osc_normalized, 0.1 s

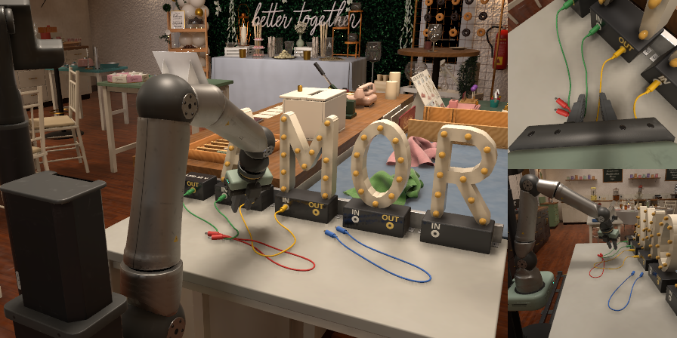R 517 93 870, 29 39 -87, 81 -59 0, 26. Base. Camera -549 -531 1353, 84 46 -30, 48 -88 -1

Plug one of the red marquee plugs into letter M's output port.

[-0.052, 0.036, -0.010, 0.001, -0.002, 0.108, 0.52, 0.000, 0.000, 0.000]
